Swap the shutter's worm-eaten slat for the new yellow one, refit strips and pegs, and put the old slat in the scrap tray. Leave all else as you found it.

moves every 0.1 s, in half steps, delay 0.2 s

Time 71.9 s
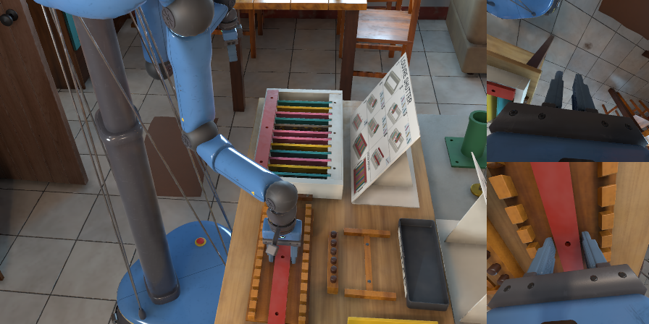C541 R506773466500600500401500515055e455713527 L474742675505600505489496599020e417713620

R500482500
R503464504
R513444519
R525432537
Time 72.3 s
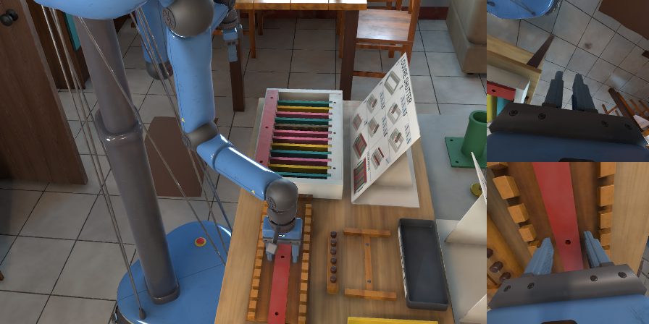C541 R506769467500600500401500515055e455713528 L474742675505600505489496599020e417713620

R541440558
R550458574
R555472582
R558480585
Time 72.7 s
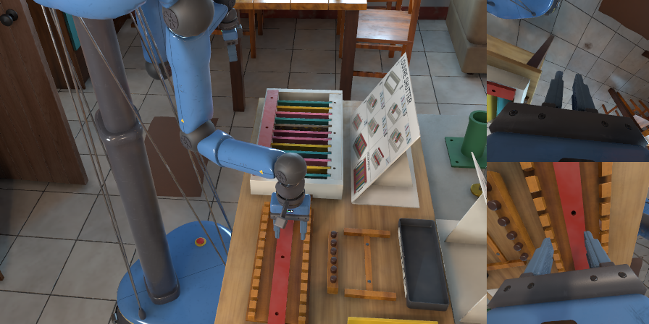C541 R515757478500600500401500515055e453713527 L474742675505600505489496599020e417713620

R554490588
R546496593
R527500598
R506500602
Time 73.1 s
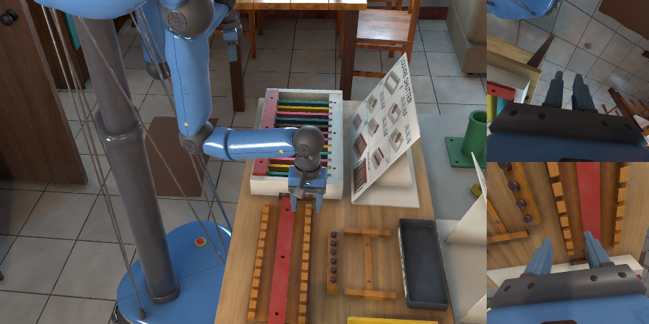C541 R526754498500600499401500515055e453713525 L474742675505600505489496599020e417713620

R490500603
R479502603
R471502601
R466502600
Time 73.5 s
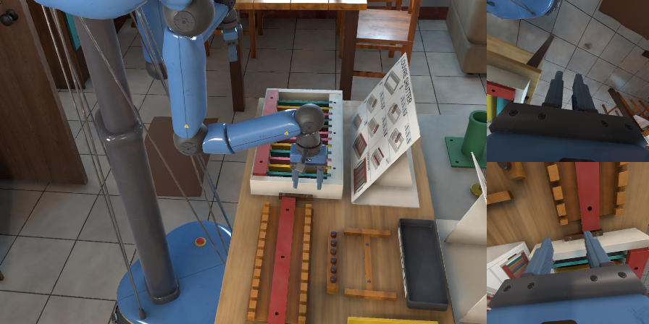C541 R526754520500600499401500515055e447713523 L474742675505600505489496599020e417713620

R465502599
R463502598
R464502597
R463502598
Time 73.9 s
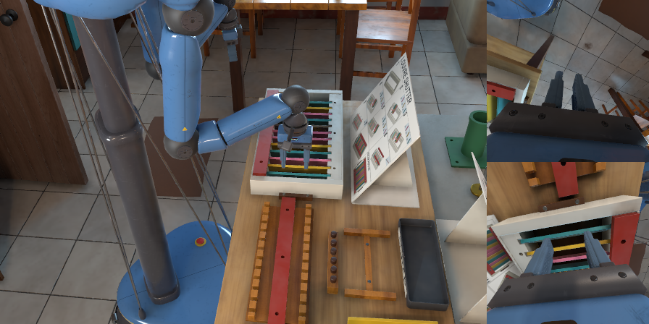C541 R518754542501600499401501515055e443712518 L474742675505600505489496599020e417713620

R463502598
R463502598
R463502598
R463502598
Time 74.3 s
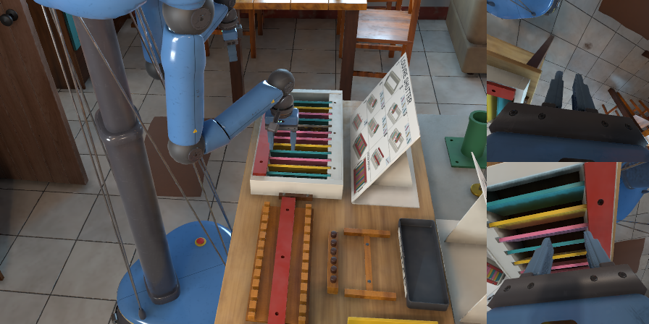C541 R510754563501600500401501515055e449712515 L474742675505600505489496599020e417713620

R465502595
R468504590
R480510569
R489512544
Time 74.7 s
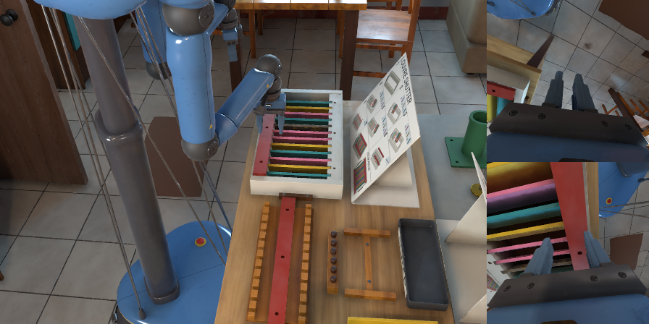C541 R503755584501600500401501515055e457713520 L474742675505600505489496599020e417713620

R495508520
hold
R500500500
hold
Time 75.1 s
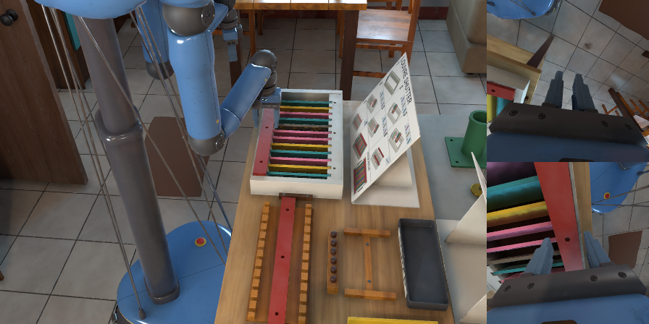C541 R501757590501600500401500515055e459713523 L474742675505600505489496599020e417713620

R500502500
R500510500499500502500
R500518500
R502518501
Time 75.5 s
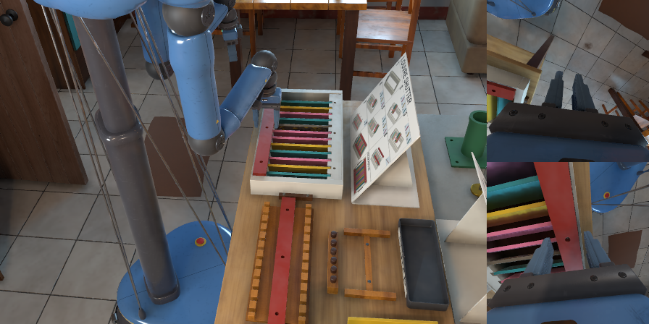C541 R501758590500600500401500515055e459713523 L474742675505600505489496599020e417713620

R500514500
hold
hold
R500500500500498500460
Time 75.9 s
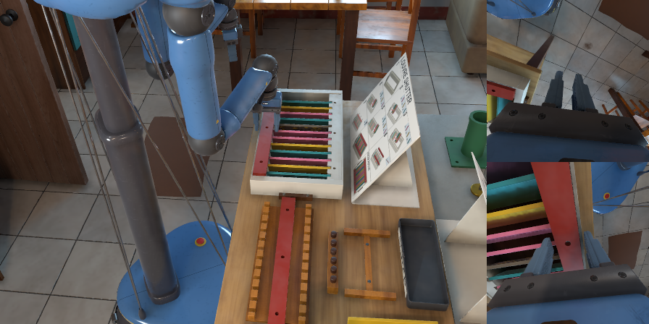C541 R501761590500600500401500515055e459713523 L474742675505600505489496599020e417713620

R500500500500498500460
R500500500500500500460
hold
R500498500500500500460
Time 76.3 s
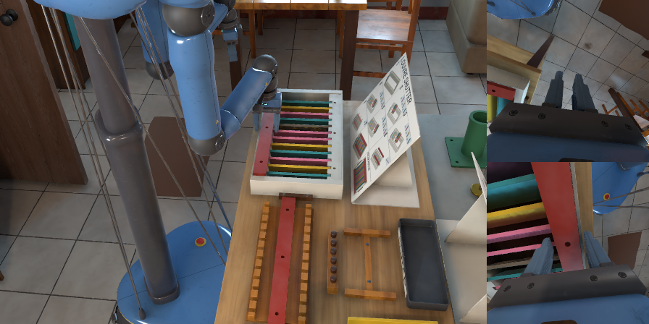C541 R501761590500600500401500514044e459713523 L474742675505600505489496599020e417713620

R500498500500500500490
R500498500500500500490
R500500500500500500490
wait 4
R500496500
R500492500
R500486500
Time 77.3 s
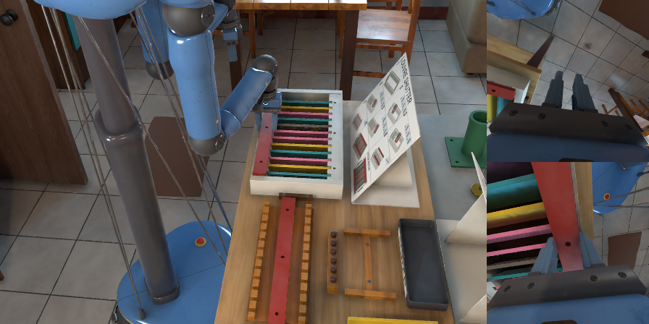C541 R501761590500600500401500514040e459713523 L474742675505600505489496599020e417713620

R502480497
R506470481
R514466459
R522478432
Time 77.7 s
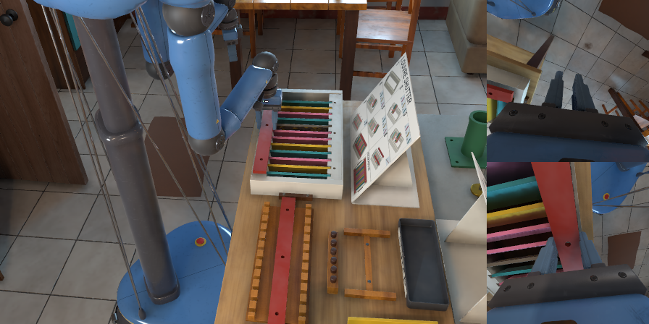C541 R502756588500600500401500514040e459713523 L474742675505600505489496599020e417713620

R531490409
R534498400
R535500398
R534498400
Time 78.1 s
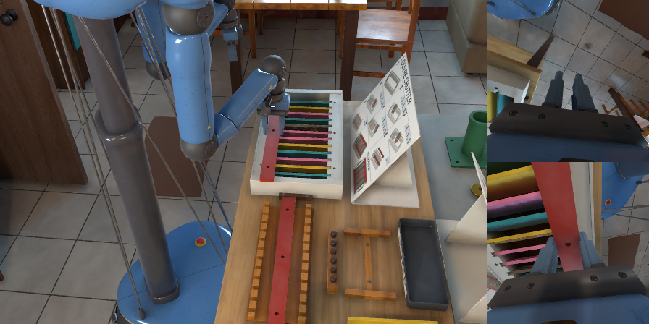C541 R508753570499600501401499514040e452713516 L474742675505600505489496599020e417713620

R534498400 L501500498
R534500400 L510502487503502499500
R535500398 L520504472506502501500
R535498398 L536506449511504501500
